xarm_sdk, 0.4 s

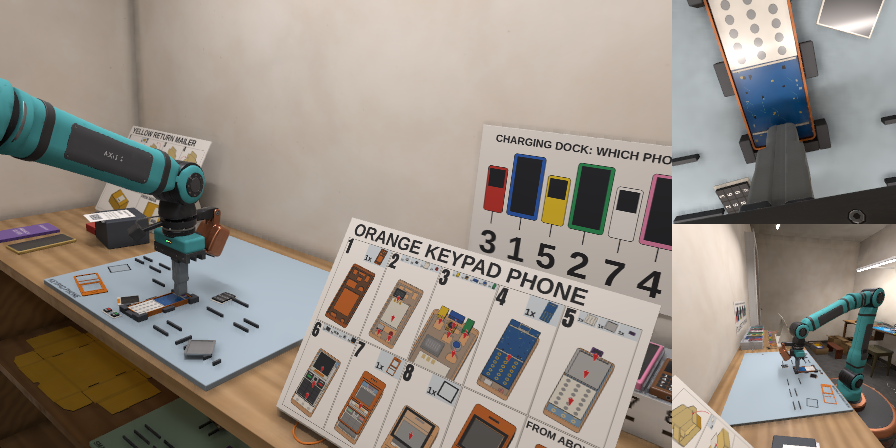R 531 91 37, 0 0 -100, 5 100 0, 0. Base. Camera -113 -776 496, 77 57 -28, 61 -79 5
arm.set_servo_cartesian([530.6, 91.1, 36.9, -180.0, -0.1, 177.0])
arm.set_gripper_position(0)
base.move(0.0, 0.0, 0.0)

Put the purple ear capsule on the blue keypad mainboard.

arm.set_servo_cartesian([531.4, 89.8, 47.9, -180.0, -0.1, 177.0])
arm.set_gripper_position(147)
base.move(0.1, 0.0, 0.0)
